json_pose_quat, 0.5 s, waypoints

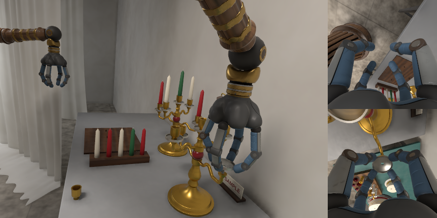R 574 -718 223, 0 0 -100, 9 -100 0, 49, tips 0 -34 179, 35 0 178, 0 34 179, -34 0 178. L 471 359 259, 0 0 -100, 66 75 0, 59, tips 0 40 179, 39 0 179, 0 -39 179, -39 0 179. Camera 93 -936 468, 69 68 -24, 71 -69 11
{"right": {"position": [0.574, -0.718, 0.223], "rotation": [0.001, 0.999, 0.044, 0.000], "gripper": 0.049, "thumb": [0.000, -0.034, 0.179], "index": [0.035, 0.000, 0.178], "middle": [0.000, 0.034, 0.179], "ring": [-0.034, 0.000, 0.178]}, "left": {"position": [0.471, 0.359, 0.259], "rotation": [0.002, 0.352, 0.936, -0.001], "gripper": 0.059, "thumb": [0.000, 0.040, 0.179], "index": [0.039, 0.000, 0.179], "middle": [0.000, -0.039, 0.179], "ring": [-0.039, 0.000, 0.179]}}

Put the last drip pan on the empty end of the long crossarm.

{"right": {"position": [0.574, -0.717, 0.207], "rotation": [0.002, 0.999, 0.044, 0.006], "gripper": 0.034, "thumb": [0.000, -0.021, 0.173], "index": [0.019, -0.001, 0.171], "middle": [-0.001, 0.015, 0.171], "ring": [-0.018, 0.000, 0.171]}, "left": {"position": [0.471, 0.358, 0.259], "rotation": [0.002, 0.352, 0.936, -0.002], "thumb": [0.000, 0.041, 0.179]}}
